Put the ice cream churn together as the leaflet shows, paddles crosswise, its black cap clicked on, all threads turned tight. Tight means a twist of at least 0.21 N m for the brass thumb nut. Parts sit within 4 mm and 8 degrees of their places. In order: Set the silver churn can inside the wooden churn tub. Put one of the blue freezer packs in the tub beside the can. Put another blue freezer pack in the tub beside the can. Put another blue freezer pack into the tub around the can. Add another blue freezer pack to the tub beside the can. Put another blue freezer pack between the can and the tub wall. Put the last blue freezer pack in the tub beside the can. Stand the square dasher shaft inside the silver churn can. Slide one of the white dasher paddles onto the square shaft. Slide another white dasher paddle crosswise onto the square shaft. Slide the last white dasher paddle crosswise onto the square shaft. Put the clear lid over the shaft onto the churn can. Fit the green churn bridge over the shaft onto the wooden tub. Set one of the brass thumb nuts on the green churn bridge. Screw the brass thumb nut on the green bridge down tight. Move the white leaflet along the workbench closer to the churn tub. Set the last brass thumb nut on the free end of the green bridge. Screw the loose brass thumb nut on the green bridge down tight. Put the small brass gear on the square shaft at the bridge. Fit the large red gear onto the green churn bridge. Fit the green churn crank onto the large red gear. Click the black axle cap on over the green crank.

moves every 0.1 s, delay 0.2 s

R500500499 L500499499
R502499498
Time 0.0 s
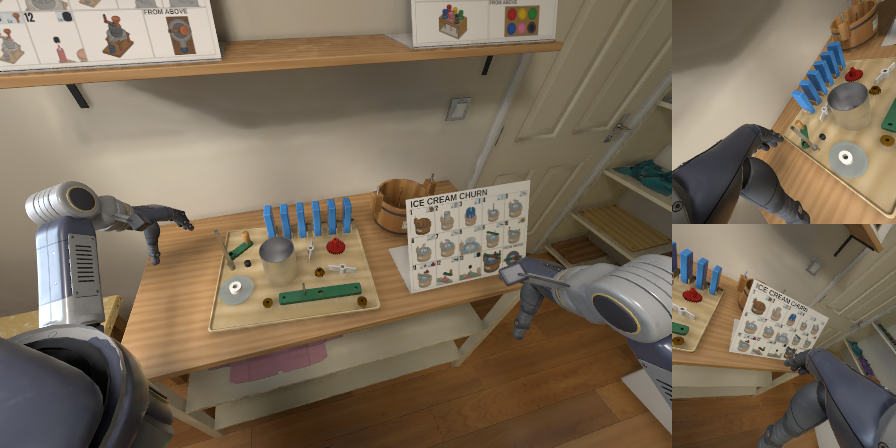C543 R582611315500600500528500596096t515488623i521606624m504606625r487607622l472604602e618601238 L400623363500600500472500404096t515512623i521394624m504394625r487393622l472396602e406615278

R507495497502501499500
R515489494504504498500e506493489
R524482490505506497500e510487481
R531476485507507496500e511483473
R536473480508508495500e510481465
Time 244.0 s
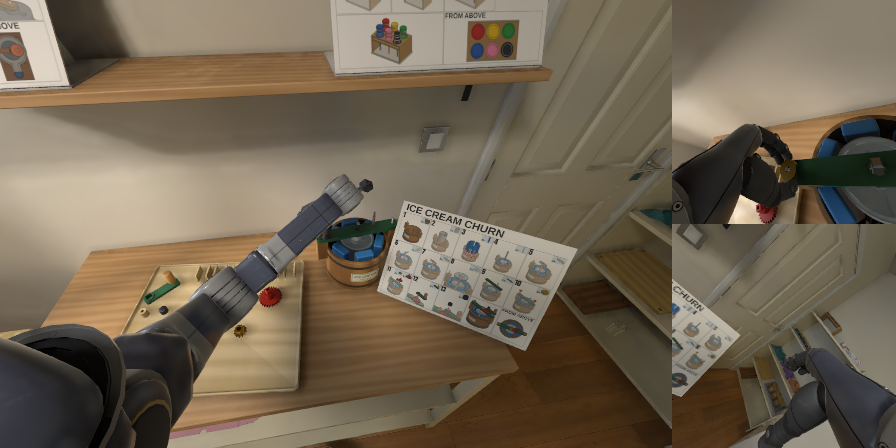C543 R620579281539591516553464577096t515488623i521606624m504606625r487607622l472604602e616572185 L490637387501600501570500429025t514474625i524435625m507433625r490460566l479461560e450608315

L498500498499527500500t501495499i499503499m500501499e476508493
L498500498499544500500t501490498i500506499m500502499r500499498l500500498
L499500498500550500500t500487497i500507499m500503498r500500497l501500497
L500500499500552500500t500488497i499507498r500500497e464510483
L501500499500551500500t500488497i499509498m499504499r500500497l501499497
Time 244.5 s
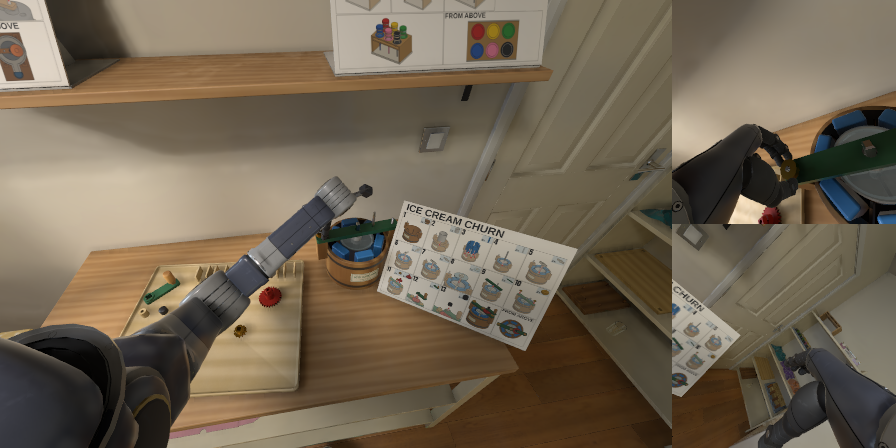C543 R620579281539591516553464577096t515488623i521606624m504606625r487607622l472604602e616572185 L490637387500600500542500409022t516472624i524434626m506436625r490459565l479461559e446610314

L501500499500551499500i498510497m499505498r500500497
L501500498499551499500r500500497l500500498
L500500498499551499500r500500497l500500498e482487505
L500500497500551499500l500500498
L500500497500551500500r500499497l500499498
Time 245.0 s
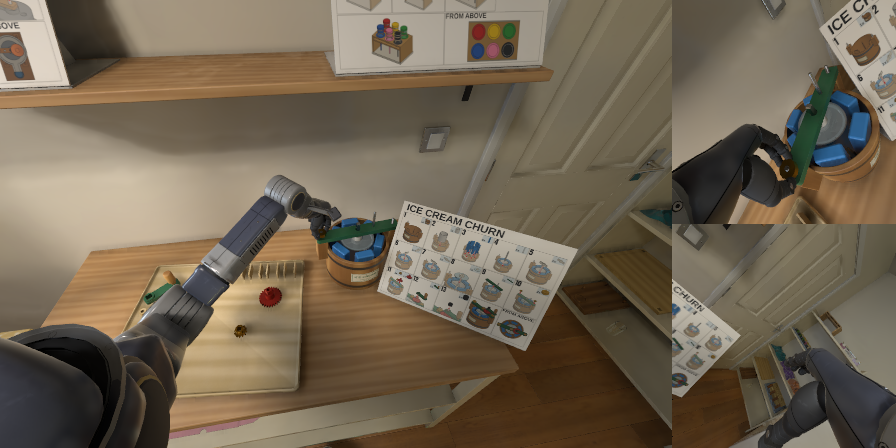C543 R620579281539591516553464577096t515488623i521606624m504606625r487607622l472604602e616572185 L490638387499600500448499414021t514471624i523434626m506436624r490460560l479460555e431612307

L500500497499551500500
L500500496499550499500
L500500496499547500500t503488497r499499499l500499499
L500500496499542500500
L500499496499527500500
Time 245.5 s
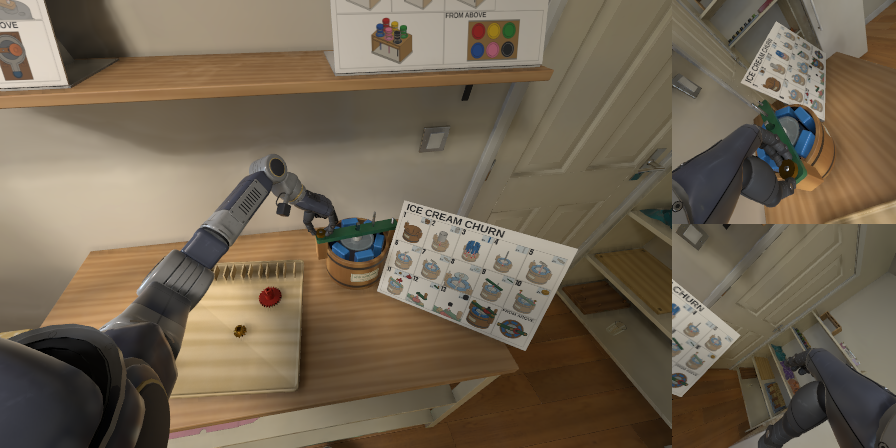C543 R620579281539591516553464577096t515488623i521606624m504606625r487607622l472604602e616572185 L490638387500600501400500493021t513471624i523435626m505436624r490459557l479459552e431599317

Lm501504499r500499499l500500499
hold
hold
Lt502493498i500505499m500502499
L499499495t500499500i500501500m500501500
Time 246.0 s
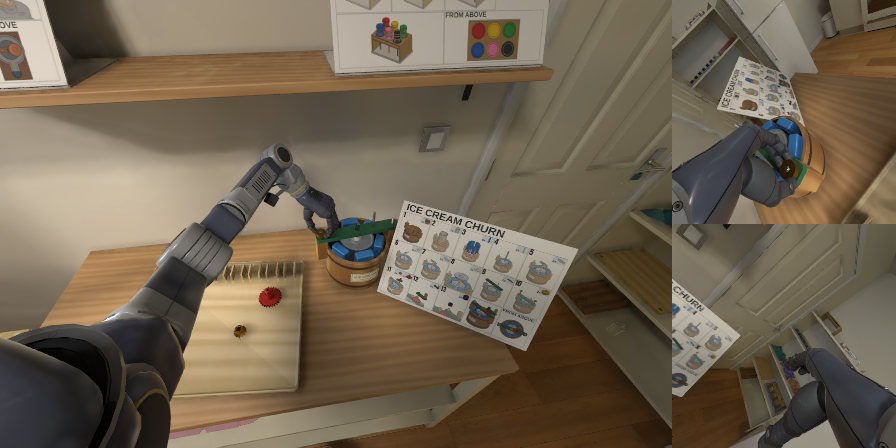C543 R620579281539591516553464577096t515488623i521606624m504606625r487607622l472604602e615572185 L490637387500600501403500524021t514472624i523435625m506436625r490458556l478459551e440590324

Lt500501500i500499500m500499500l500500501
Lt501502500i500497500m500497500
Lt501503500i500496500m500496500
Lt502504500i500495500m500495500r500501502l501500501
L499500498m500496500r500501504l501501504
hold
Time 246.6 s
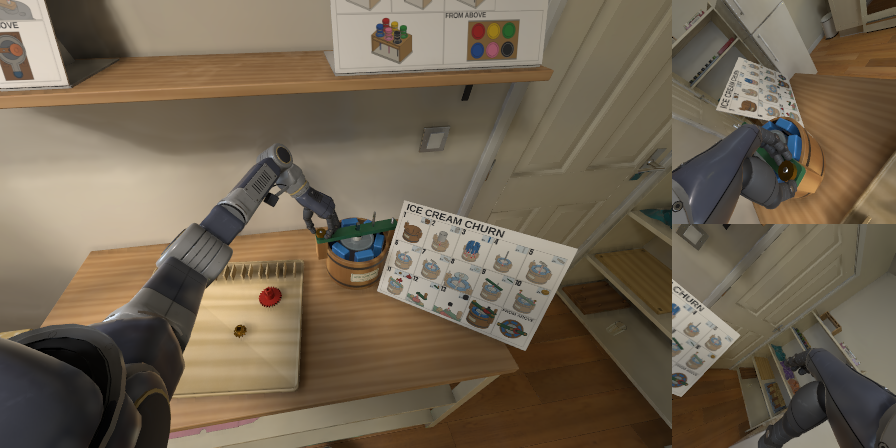C543 R620579281539591516553464577096t515488623i521606624m504606625r487607622l472604602e616572185 L490637386500600500403500524028t513475624i524432626m506433625r490458556l478459552e440590324

Lr500501506l500502504
Ll500500503
L499499499500492500500r500501505l500500502
L499499499500474500500r500500502l501500502e477519485
L499500499500460500500r500500502
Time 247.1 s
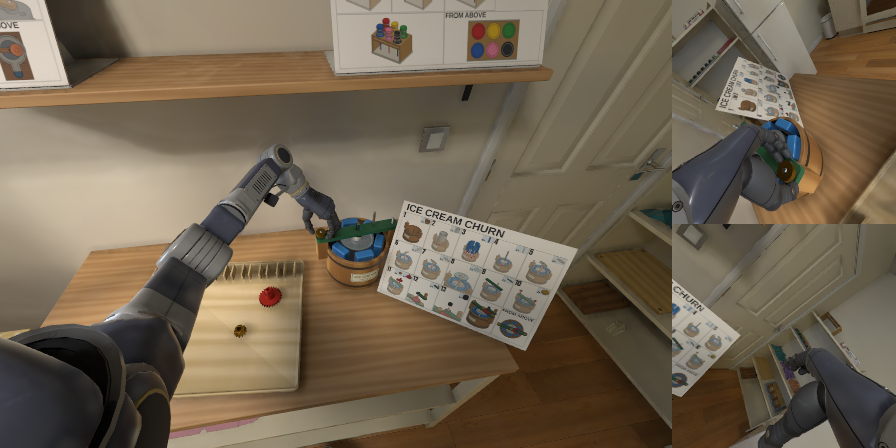C543 R620579281539591516553464577096t515488623i521606624m504606625r487607622l472604602e616572185 L490638386500600500403500524034t514478624i524429626m506429625r490459563l478460557e440590324

L499500498500454499500
L499499498500451499500l500501501
L500499499500450500500
L501499499501451500500
L501499500501452500500
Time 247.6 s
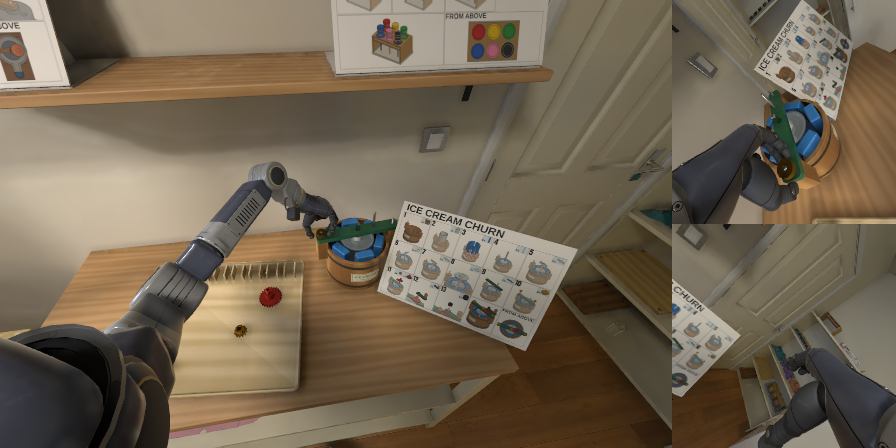C543 R620579281539591516553464577096t515488623i521606624m504606625r487607622l472604602e616572185 L490638386500600499411499454034t514478624i524429626m506429625r490460566l479461559e428605312

L500499500500452500500e512508499
L500500499500450500500
L500500499500449500500
L500499499500449500500e533494516
L499500500499449501500
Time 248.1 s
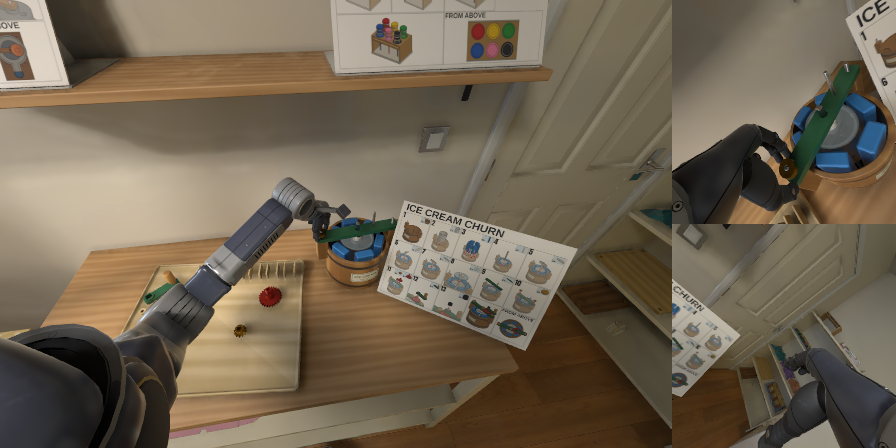C543 R620579281539591516553464577096t515488623i521606624m504606625r487607622l472604602e616572186 L490637386500600500485500401034t515478624i523429626m506429625r490460566l478461559e432612308

L499500500499449501500
L499500498499451501500
L499499497499468501500
hold
L498499498500498501500
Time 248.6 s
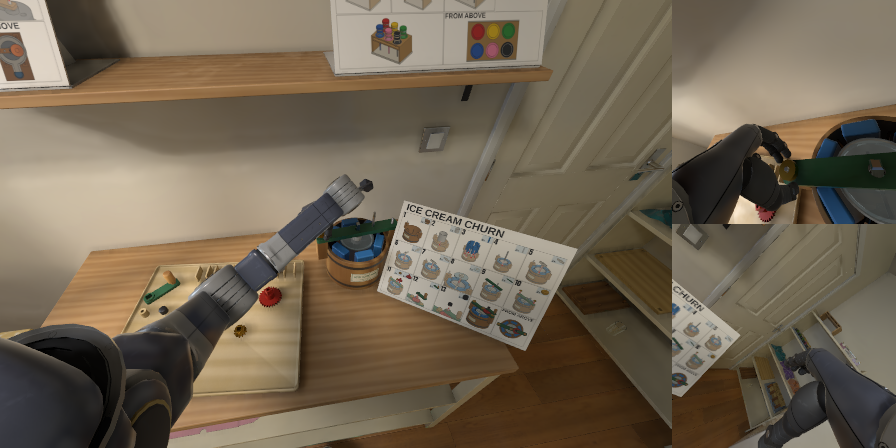C543 R620579281539591516553464577096t515488623i521606624m504606625r487607622l472604602e616572185 L490638387501600501572500431034t515478624i523429626m506429625r490460566l478461559e452607316

hold
L499500499
Lt500496500i500504500m500503500
L500500500499500499500t500494500i500506500m500504500
Li500506500m500504500
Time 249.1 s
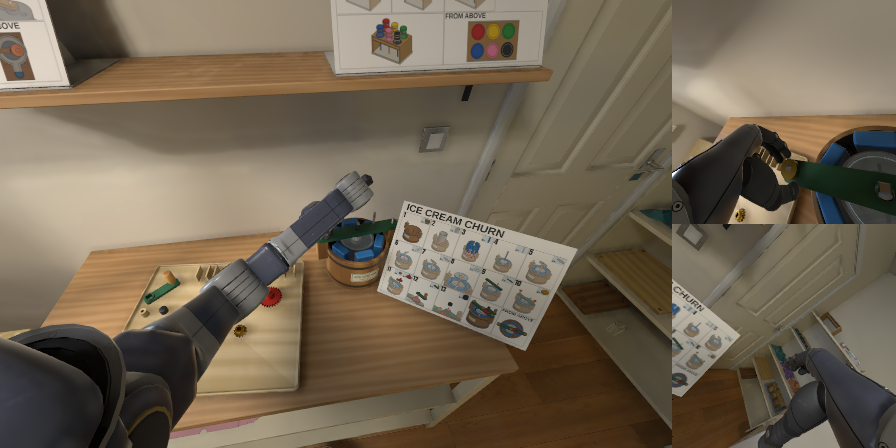C543 R620579281539591516553464577096t515488623i521606624m504606625r487607622l472604602e616572185 L490637386500600501579501438034t515478624i523429626m506429625r490460566l478461559e455606317

L499500500499500500500t500495500m500504500
L499500500t501500500i500500499m500504501
Lm500504500
L499500500t501488497i499508498m500504498r500500499l500500499
Lt502477493i498513497m500508496r500500497l501500497
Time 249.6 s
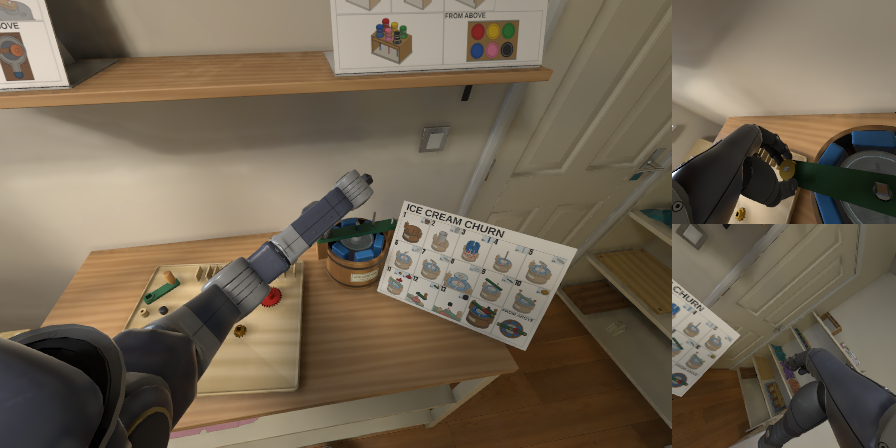C543 R620579281539591516553464577096t515488623i521606624m504606625r487607622l472604602e616572185 L490638387500600499579499438025t514473625i524433626m506434626r490460566l478461559e456605318

L500500500
L499499500500504500500t502476492i499512497m500510496r500500497l501499497
L499499500500510500500t503475491r500500497l501499497e490502499
L499500500501512500500t503473490i498513496m499511495r500500497
L499499500501512499500t503470488i497514495m499513494r500500497l500500498
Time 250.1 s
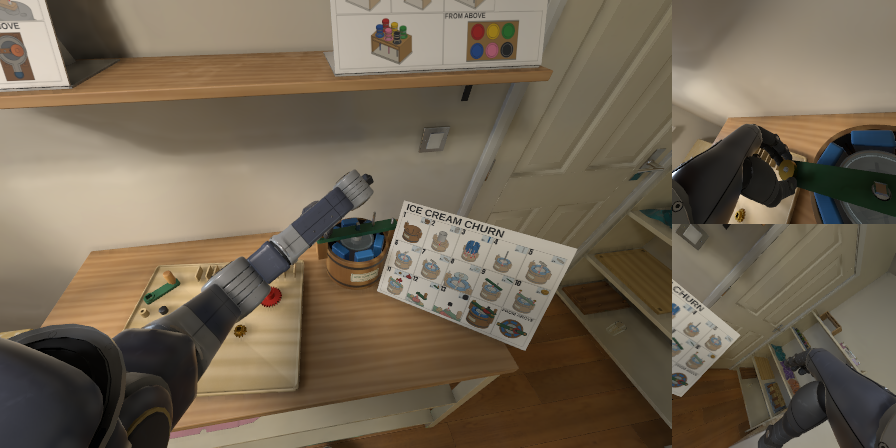C543 R620579281539591516553464577096t515488623i521606624m504606625r487607622l472604602e615572185 L490638387500600499577499436021t515471624i524436625m506435625r490460563l479461556e455605318

L499499500500512499500t504467486i497515494m499514493r500500497l500500498
L499499500500512500500i498516494
L499499500500512500500m500514494r500499498l500499498
L498499500500511500500
L499499500500507500500
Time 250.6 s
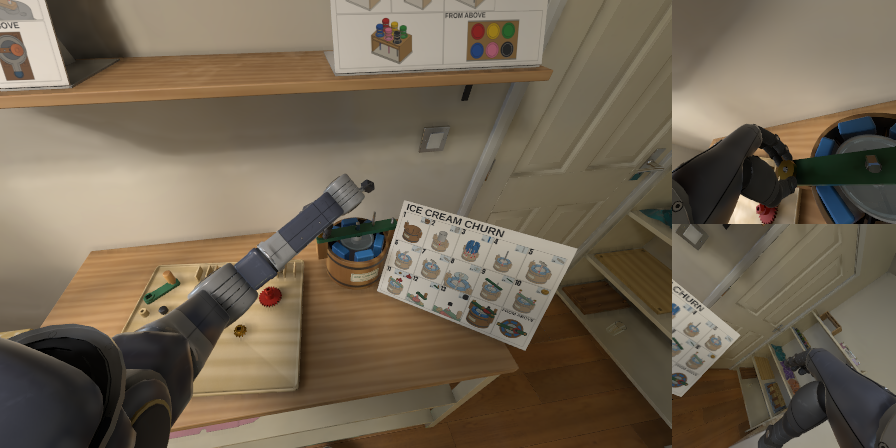C543 R620579281539591516553464577096t515488623i521606624m504606625r487607622l472604602e616572186 L490638387500600499561500421020t515471624i523437625m505435624r490460559l479460553e449607316

L499499500t503468487r499499499l500499499
hold
hold
L499499500500506499500r500499499
L499499500500512499500
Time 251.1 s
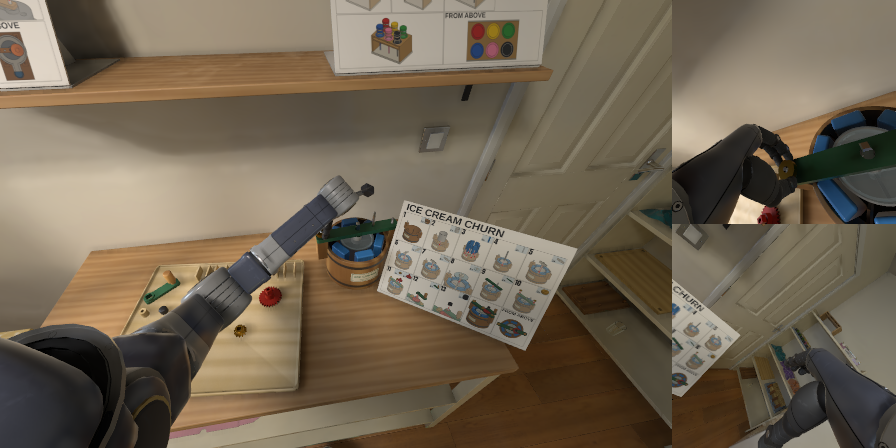C543 R620579281539591516553464577096t515488623i521606624m504606625r487607622l472604602e616572186 L490638387500600499552499414020t515471624i524437625m505435624r490458557l478459551e447609315

L499499500501514500500e487501497
L499499500501514500500
L499499500500514500500
L499499500500513500500
hold
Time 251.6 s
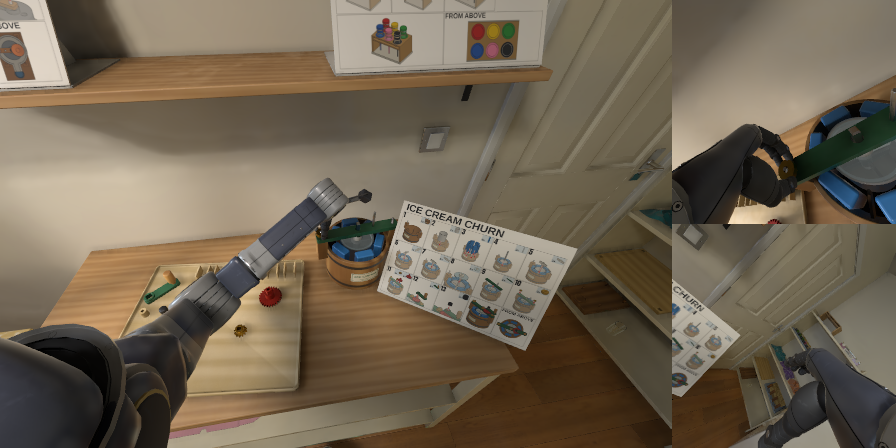C543 R620579281539591516553464577096t515488623i521606624m504606625r487607622l472604602e616572186 L490638387500600499532500405020t515471624i524437625m506435624r490458556l478458551e442610313

L499499500500502499500
Lt501468486r500499500
hold
L499499500500501500500
L499499500500506500500
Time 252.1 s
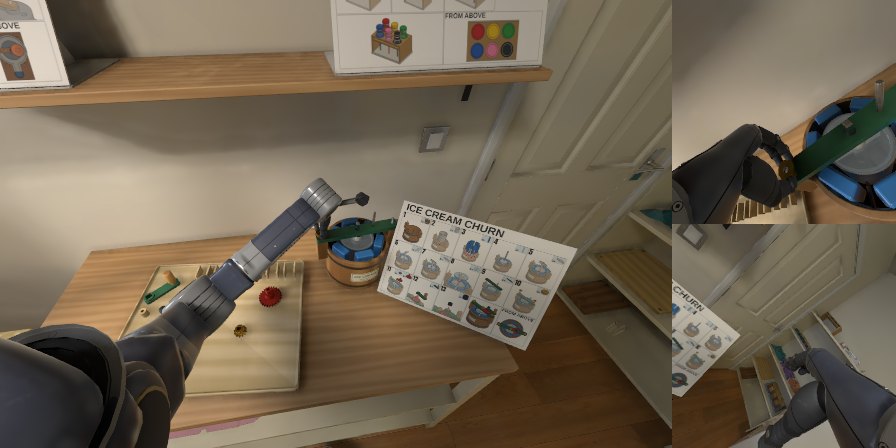C543 R620579281539591516553464577096t515488623i521606624m504606625r487607622l472604602e616572186 L490638387500600499523499403020t515471624i524437625m506435624r490457556l478458551e440611312

L499499500501511500500
L499499500501513500500
L499499500500514500500
L499499500500514499500
L499499500500514499500
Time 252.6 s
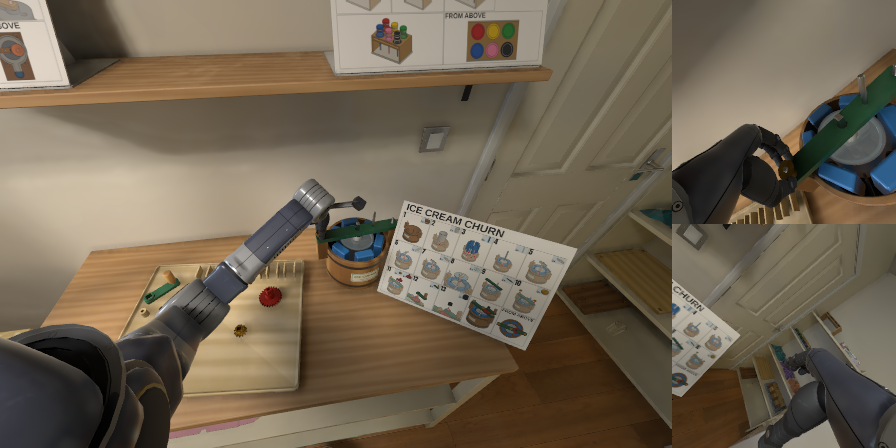C543 R620579281539591516553464577096t515488623i521606624m504606625r487607622l472604602e616572186 L490638387499600500507500400020t515471624i524437625m506435624r490457556l478458551e437611310

L499499500500514500500
L499499500500513500500
L499499500500508500500
hold
Lt499469487i497516494m500513495
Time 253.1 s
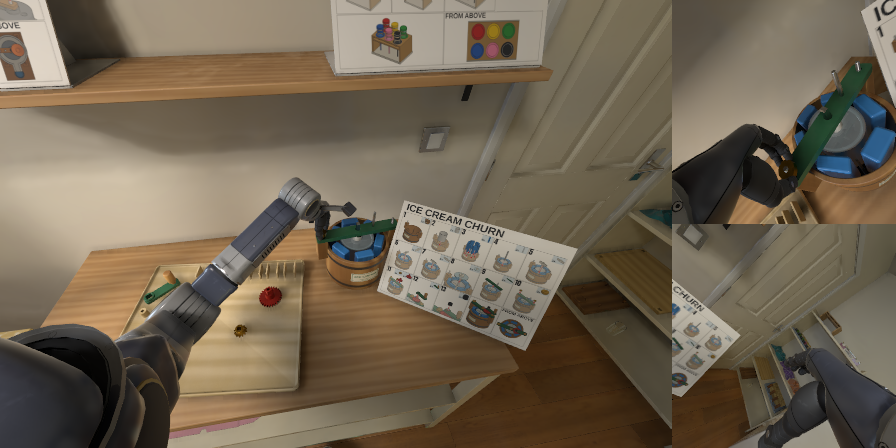C543 R620579281539591516553464577096t515488623i521606624m504606625r487607622l472604602e616572186 L490638387499600499482499402019t517471624i524437625m505436624r490457556l478458551e433612309

hold
L500499500500502499500
L500499500500507499500
L499499499500511500500t498468487e492496500
L499499500500513500500
L500499500500513500500
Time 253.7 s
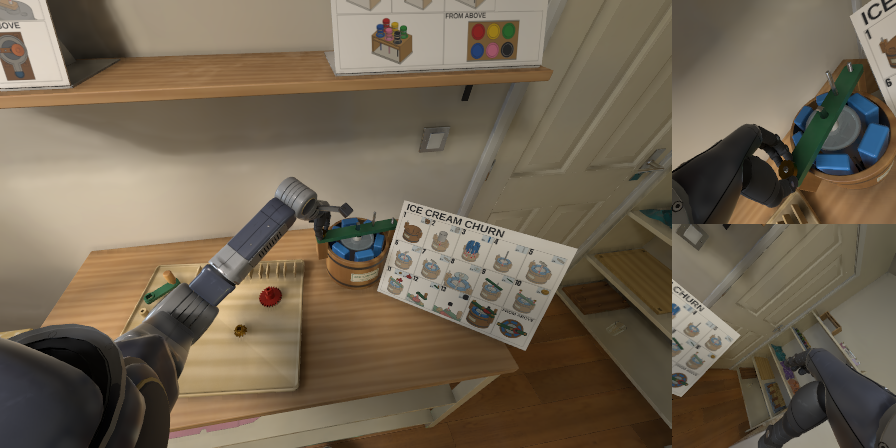C543 R620579281539591516553464577096t515488623i521606624m504606625r487607622l472604602e616572186 L490638387500600499475499403019t517471624i524437625m505436625r490457556l478458551e433612308

L500499499501509500500
Lt496468486
L500499500500501499500
hold
Lt495468486
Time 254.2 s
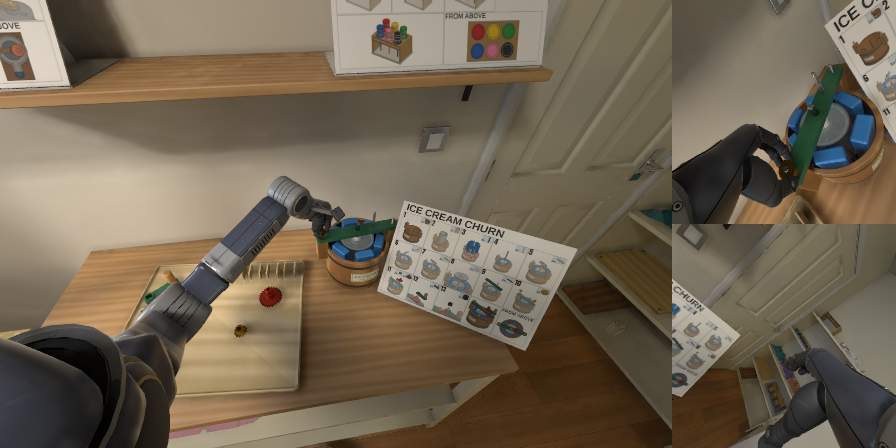C543 R620579281539591516553464577096t515488623i521606624m504606625r487607622l472604602e616572186 L490638387499600500461500408019t518471624i524437625m505437625r490457556l478458551e430611308

L500499499500501500500
L500499499500505500500
L500499500500509500500t494469486
L499499500500511500500
L499499499500510500500
L499499500500507500500
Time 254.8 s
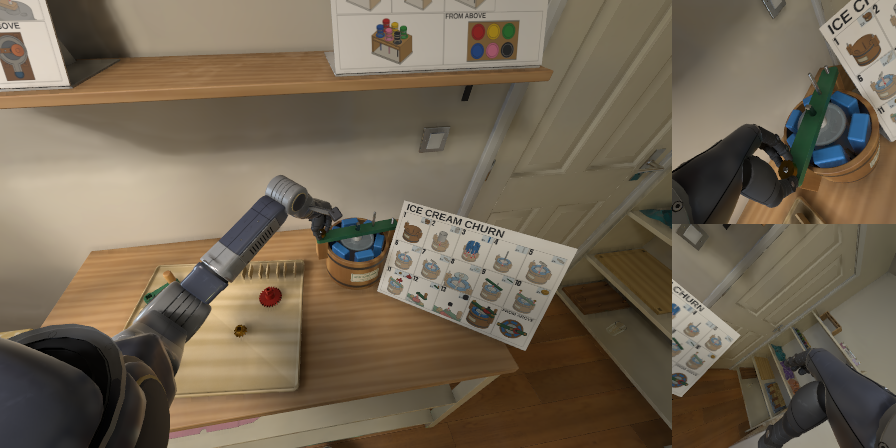C543 R620579281539591516553464577096t515488623i521606624m504606625r487607622l472604602e616572186 L490638387499600499456499410019t517471624i524437625m505437625r490457556l478458551e429610308

Lt493469487m501512494
hold
hold
L499499499500505500500
L499499499500509500500t492468486m500511495
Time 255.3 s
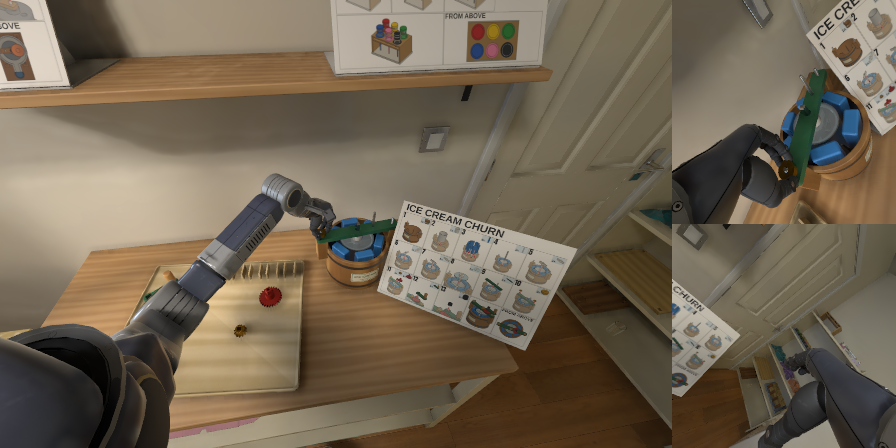C543 R620579281539591516553464577096t515488623i521606624m504606625r487607622l472604602e616572186 L490638387499600499447499415020t517471624i524437625m506436624r490457556l478458551e429610308

L499499499500511500500
L499499499500511499500
Lt491469487
L499499500500503500500
hold
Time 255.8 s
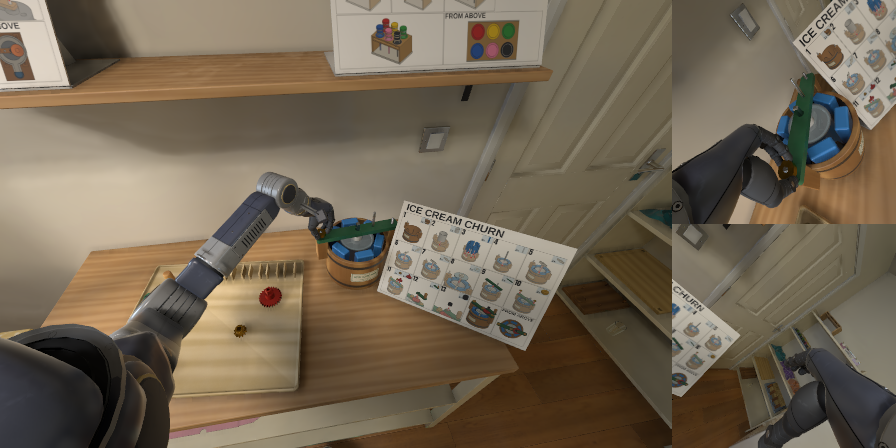C543 R620579281539591516553464577096t515488623i521606624m504606625r487607622l472604602e616572185 L490638387500600499436499424020t517471624i524437625m506436624r490457556l478458551e428609309

hold
L499499500500505500500
L499499500500510500500t490469486
L499499500501512500500
L498499500501511500500
